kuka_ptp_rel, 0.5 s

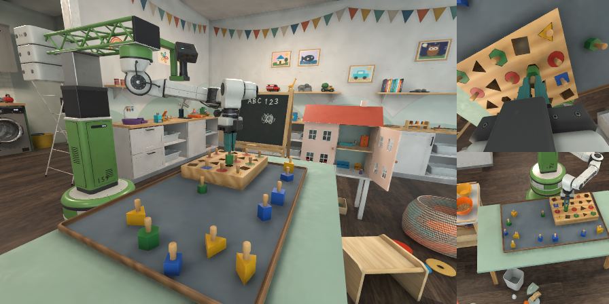R joints -47 81 85 93 -82 -95 -32, 818 -11 868, 0 0 -100, -24 -97 0, 12. Torso joints 320. Base. Camera 1152 -730 1050, -41 88 -24, 90 43 3

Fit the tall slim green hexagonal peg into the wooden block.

PTP_REL {A1 -0.10, A2 -1.99, A3 1.36, A4 -0.33, A5 2.07, A6 1.31, A7 0.36}
GRIP(0.3)
